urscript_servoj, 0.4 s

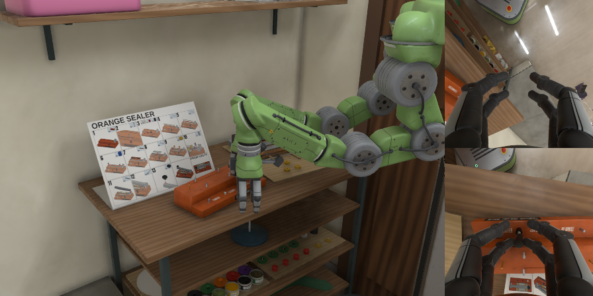R joints -32 30 20 62 121 147 84, 535 86 84, 0 0 -100, 37 93 0, 27, tips 18 -22 146, 18 22 147, -18 13 147, -18 -15 148. L joints 25 -27 90 55 105 165 15, 423 360 144, 0 0 -100, -43 90 0, 35, tips 18 25 147, 18 -25 147, -18 -25 147, -18 25 147. Torso joints 691. Base. Camera 94 1296 716, 37 -85 -38, -92 -39 -1
servoj([-0.5566, 0.5305, 0.3547, 1.0779, 2.1053, 2.5703, 1.4667]) # right
rq_move(200) # right
set_thumb([0.018, -0.022, 0.146]) # right
set_index([0.018, 0.022, 0.147]) # right
set_middle([-0.018, 0.013, 0.147]) # right
set_ring([-0.018, -0.015, 0.148]) # right
servoj([0.4418, -0.4633, 1.5658, 0.9640, 1.8290, 2.8762, 0.2602]) # left
rq_move(185) # left
set_thumb([0.018, 0.025, 0.147]) # left
set_index([0.018, -0.025, 0.147]) # left
set_middle([-0.018, -0.025, 0.147]) # left
set_ring([-0.018, 0.025, 0.147]) # left
set_torso([0.691])
set_base([0.000, 0.000, 0.0000])

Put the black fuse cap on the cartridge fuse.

servoj([-0.5561, 0.5312, 0.3244, 1.0894, 2.1391, 2.5288, 1.4999]) # right
set_middle([-0.018, 0.006, 0.144]) # right
set_ring([-0.018, -0.008, 0.146]) # right
rq_move(184) # left
set_thumb([0.018, 0.026, 0.147]) # left
set_index([0.018, -0.026, 0.147]) # left
set_middle([-0.018, -0.026, 0.147]) # left
set_ring([-0.018, 0.026, 0.147]) # left
set_base([0.000, 0.000, 0.0002])
